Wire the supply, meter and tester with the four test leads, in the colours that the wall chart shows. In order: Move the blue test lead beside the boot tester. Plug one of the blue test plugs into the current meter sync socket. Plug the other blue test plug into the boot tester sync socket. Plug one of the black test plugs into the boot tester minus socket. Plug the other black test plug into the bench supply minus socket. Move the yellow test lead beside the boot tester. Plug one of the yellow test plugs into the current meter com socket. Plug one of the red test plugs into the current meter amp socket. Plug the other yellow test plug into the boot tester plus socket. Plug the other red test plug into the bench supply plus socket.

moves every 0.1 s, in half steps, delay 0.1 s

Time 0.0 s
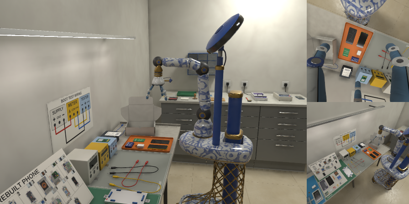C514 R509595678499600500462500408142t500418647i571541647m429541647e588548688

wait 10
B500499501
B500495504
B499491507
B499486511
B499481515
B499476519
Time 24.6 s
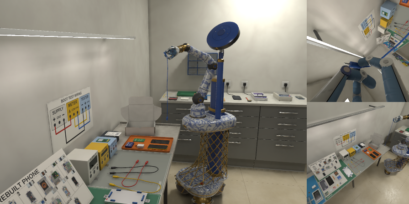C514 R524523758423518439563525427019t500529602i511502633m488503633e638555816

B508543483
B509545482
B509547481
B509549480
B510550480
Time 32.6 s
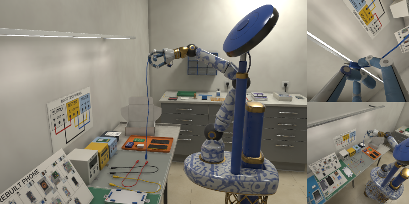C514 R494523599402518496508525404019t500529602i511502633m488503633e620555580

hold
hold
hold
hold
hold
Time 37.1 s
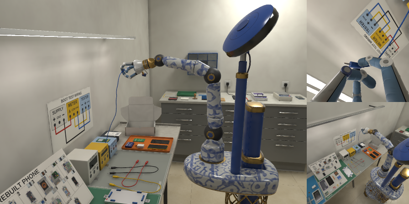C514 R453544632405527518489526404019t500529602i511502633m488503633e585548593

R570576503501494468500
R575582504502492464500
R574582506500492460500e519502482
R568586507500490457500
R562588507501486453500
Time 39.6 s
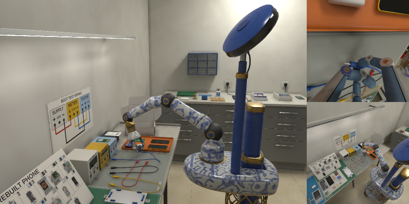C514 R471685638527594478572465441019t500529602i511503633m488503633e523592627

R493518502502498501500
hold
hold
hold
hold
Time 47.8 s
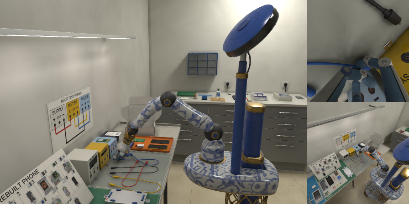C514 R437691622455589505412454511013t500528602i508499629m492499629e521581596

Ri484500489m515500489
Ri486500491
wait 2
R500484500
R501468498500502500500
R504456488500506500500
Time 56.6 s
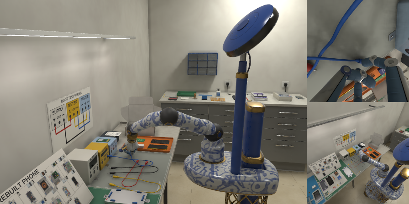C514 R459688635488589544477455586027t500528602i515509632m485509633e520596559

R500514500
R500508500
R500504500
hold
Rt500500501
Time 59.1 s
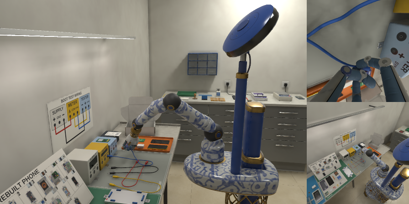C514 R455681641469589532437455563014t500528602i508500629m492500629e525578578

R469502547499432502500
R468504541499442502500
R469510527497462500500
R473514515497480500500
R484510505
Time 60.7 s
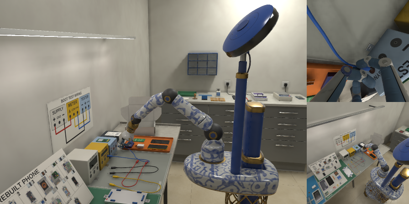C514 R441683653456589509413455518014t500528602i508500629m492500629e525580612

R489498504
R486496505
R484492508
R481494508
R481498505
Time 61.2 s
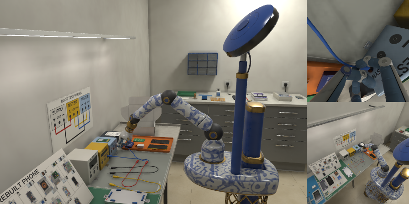C514 R438682655456589509413455518014t500528602i508498628m492498628e523582612

R478500503
R474498505
R471498505
R474500505
R476500505t500500498
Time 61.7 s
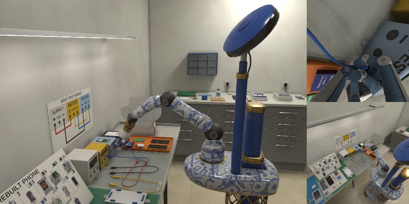C514 R435682656456589509412455518018t500528602i509493625m492493625e521585613

R482500504502498501500
R493500502t500500499i491506498m509505497
R506500499t500500501
R515500497
R522502494t500500502i490503497
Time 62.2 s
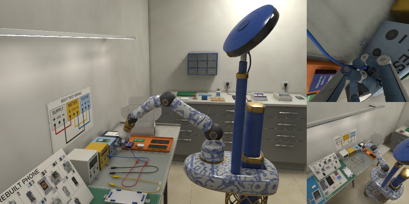C514 R435681656455589509413454517018t500528601i509492625m492492625e522584613

R516502495
hold
hold
hold
R507500500t500476523i501507505m497506505
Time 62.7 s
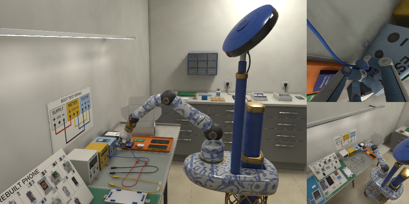C514 R437682655455589509413455517014t500528603i509499629m492498628e523583613

R507496500t500460529i507512506m491510506
R510482500t500458524i510512505m489512505
R512468494t500469512i508511502m493509502
R513454473500498500500t500479506m499503499
R512450444500496500500t500491503i499500499m502499499
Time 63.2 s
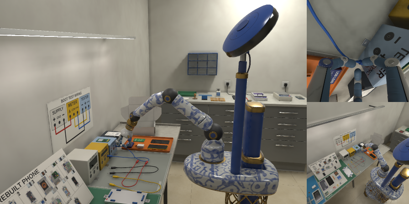C514 R439677654456589509413455517023t500483632i517512634m483511634e525580612

R506462416500492500500t500500501i498496499m502498499
R500482397498490499500t500505499
R497498389498488499500
R495504388500486500500i499499499e506488446
R495506388500486500500
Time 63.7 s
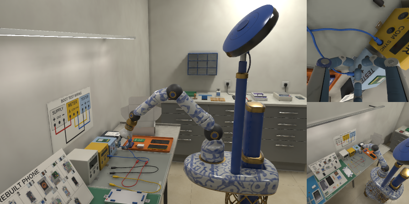C514 R440671629455589505411454510020t500482633i516509633m485509633e531571600

R495506388498486499500
R495506388498486499500
R492506388500486500500
R493508387500488500500
R495514391500488500500
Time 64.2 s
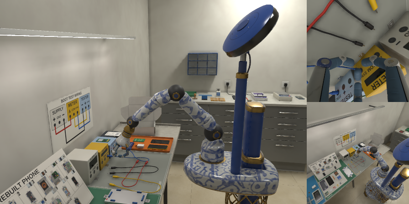C514 R439673599455589499411455498020t500482633i516509633m485509633e532570587

R496524406500490500500
R497534425
R497540455
R499538482498498499500
R500522497
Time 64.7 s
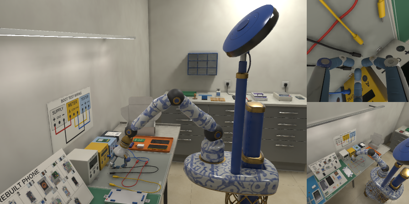C514 R438681579455589497411455493020t500482633i516509633m485509633e530574576

hold
hold
hold
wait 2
Rt500511506
R500500500t500516500
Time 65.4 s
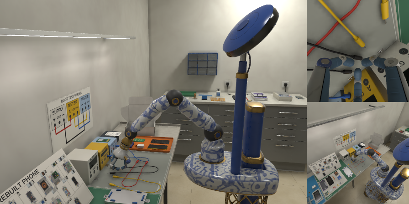C514 R438682579456589496411455493020t500482633i516509633m485509633e528575577

Rt500522490
Rt500524484
Rt500522482
Rt500519480
Rt500515481
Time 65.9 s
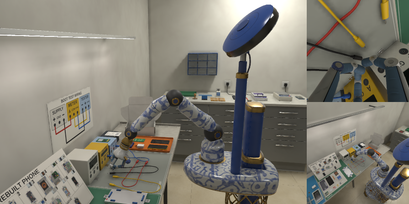C514 R438683579456589496411455493016t500513621i516509633m485509633e528575577

hold
hold
R506510502500500503500
R510520503
R512526504
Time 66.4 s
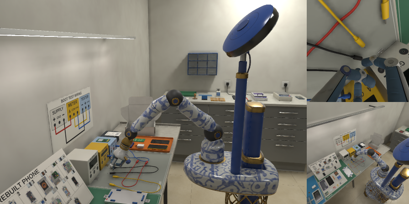C514 R438683579455589496411455493026t500528602i516509633m485509633e528575578

R512526504
R508522503
R503518500
R500514500
R500510500t500500499
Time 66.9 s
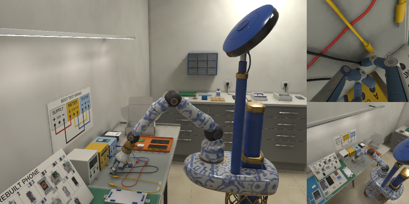C514 R440689580454589496411454493026t500528602i516509633m485509633e526577580

Rt500500498
R500500500
hold
Rt500500501
Ri491495502m509495502
Rt500500502i490494499m511494498
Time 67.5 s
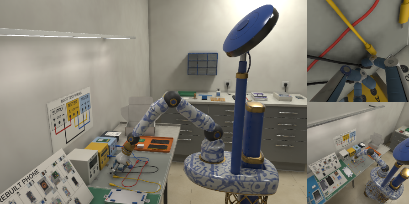C514 R440691580454589496411454493026t500528601i515509633m485509633e526577580

Ri488493494m513493493
Ri486492488m514491487
Ri485493487m514492487
Rt500500499i485495487m515495487
Rt500500498i483499486m517499486
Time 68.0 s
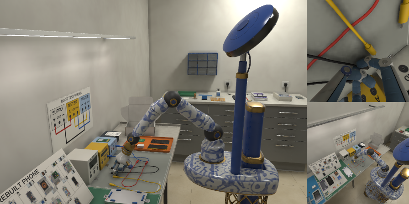C514 R440691580454589496411454493014t500528603i508500630m492499630e526577580

Ri483500487m516500487
hold
Rt500500501i486500491m513500492
hold
hold
R500482500
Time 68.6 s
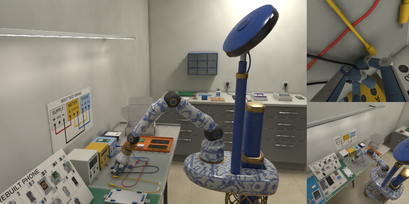C514 R440691580454589496411454493014t500528602i508500629m492499629e526577580

R500464503
R503446515500504500500
R507438530500506500500
R512446557500510500500
R517464581500514500500e520478520
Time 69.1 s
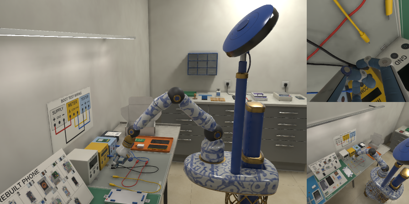C514 R441679584454589497411454496014t500528602i508500629m492499629e531572580

R518484592500516500500
R520496596501516498500
R522502597501516498500
R520502596500516500500
R513506595500516500500
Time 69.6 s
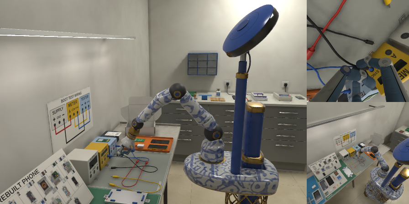C514 R446676610454589504411454509014t500528602i508500629m492499629e534568588

R501512594500514500500
R485520576501510498500
R470524555501506498500
R465522529502504501500
R472516514
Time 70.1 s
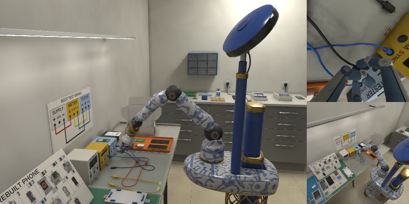C514 R443681630456589509412455517014t500528602i508500629m492499629e529572598

R486508502
R496502499
hold
hold
hold
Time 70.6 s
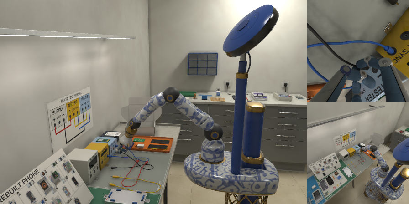C514 R440682630455589509413454517014t500528602i508500629m492499629e526576599

R494498501
R489496502
R487496500
R488496503
R488496503500498500500
R488496503
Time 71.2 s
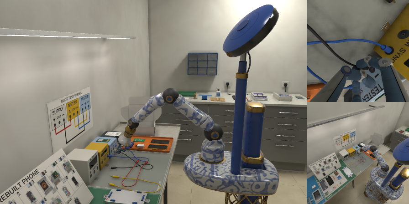C514 R438682630455589509413454517014t500528602i508500629m492499629e525577599

R489500504
R491502506
R491502506
R490500503
R486498505
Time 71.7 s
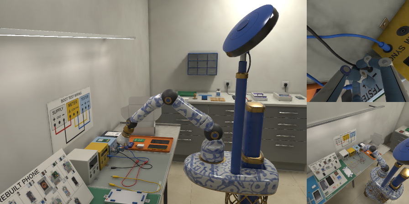C514 R435682632455589509413454516014t500528602i508500629m492499629e523579599

R484498508
R481500508
R478500506
R475500506
R472500507
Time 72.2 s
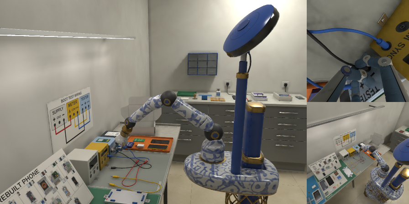C514 R432682633455589509412455516015t500528602i509496628m492496627e521581600

R475500506
R472500507
Rt500500501
Ri491505498m509506498
R490500503m508506498
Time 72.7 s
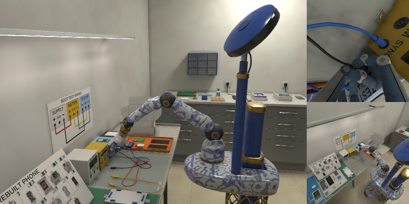C514 R430681633455589509412455516020t500528602i509491625m492490624e520583600

R503502500
R515502497t500500497
R521502496m509504497
R515502497
hold
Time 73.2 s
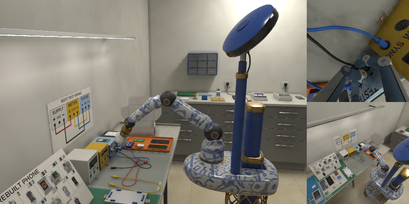C514 R432682633455589509413454516015t500528600i508497628m492497628e522581600

R506500499
hold
Rt500489516i498506504m500504504
Rt500463531i504509504m495508505
R504496498t500460528i508513504m490511505
R504484498t500469517i509512502m491512502
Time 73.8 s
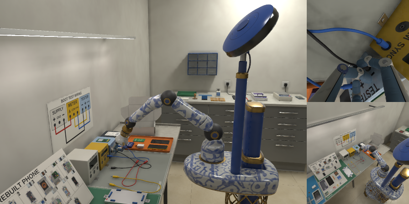C514 R433681633455589509413454516007t500516616i509502632m490501632e522580600

R509468494t500477510m496508500
R513456473500496500500t500483506i501500499m500502499
R517452448498492499500t500492502i499497499m502498499
R512468421498488499500t500501499i498496499e524472455
R505490401500486500500t500505498e516484449
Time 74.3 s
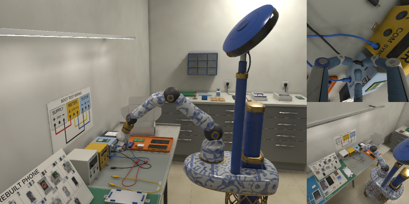C514 R436673627455589507412454514026t500477634i517511633m484511633e527574596

R500508392501486498500
R500518394500486500500
R501530410498488499500
R500536427498490499500
R501540456
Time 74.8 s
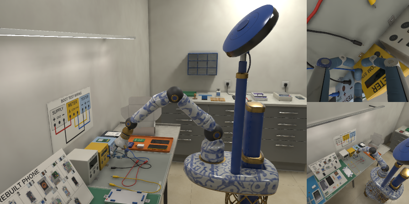C514 R437675600455589502411455503020t500482632i515509633m485509633e529572585

R501536483500498500500
R501524498
hold
hold
R500498500
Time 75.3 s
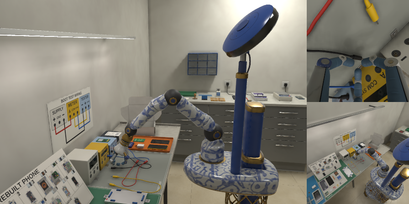C514 R437683594455589500411455501020t500482632i515509633m485509633e527576583

Rt500506504
Rt500513504
Rt500519495
Rt500524485
Rt500523483
Rt500520481
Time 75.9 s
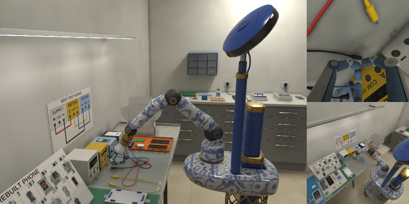C514 R437682594455589500411455501009t500502629i515509633m485509633e527575583

Rt500517480
Rt500512484
hold
hold
R506510502
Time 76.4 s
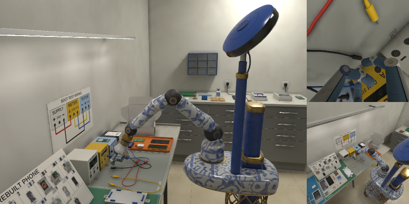C514 R437682594455589500411455501026t500527603i515509633m485509633e527575583

R512520501500498500500
R513526503
R516526502499498502500
R510522503t500500499
R503518502
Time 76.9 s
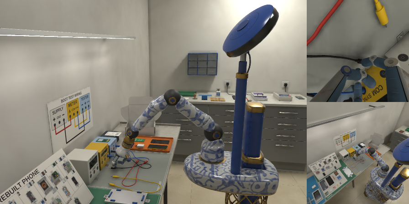C514 R439687595455589500411455500026t500528602i515509633m485509633e526576586

R500514500t500500499
R500510500
hold
Rt500500501
Rt500500502
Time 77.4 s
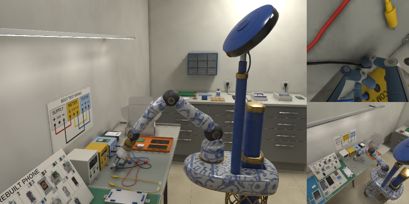C514 R440691595454589499411454500027t500528602i515509633m485509633e525577587

hold
Ri491495502m508495502
Ri490494498m510494498
Rt500500498i488493494m512493494
Ri486492488m514491488
Ri486493487m514493487
Ri485496487m515495487
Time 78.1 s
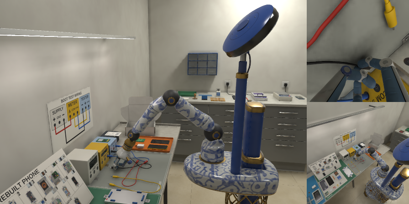C514 R440691595454589499411454500014t500528601i508501631m492501631e525577588

Ri483499487m516498487
Rt500500501m516499488
Rt500500502
hold
hold
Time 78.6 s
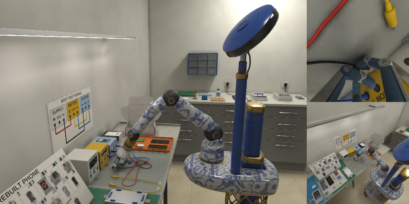C514 R440691595454589499411454500014t500528602i508499629m492500629e525577588

R500482500
R498464496502502501500
R494448478502508501500
R489446459501514498500
R480464434501520498500
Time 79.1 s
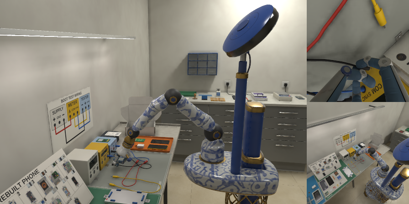C514 R439684593454589501411454502014t500528603i508499629m492500629e528575583

R475486418503522500500
R468502420502518501500
R466510436502514501500
R468514466
R474514488
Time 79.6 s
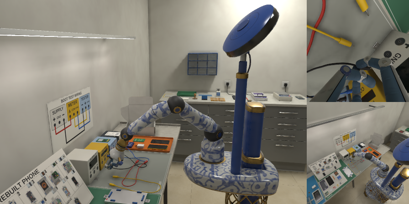C514 R432681575456589509412455516014t500528603i508499629m492500629e529582561

R486508499499502502500
R494502501
hold
hold
R495500504
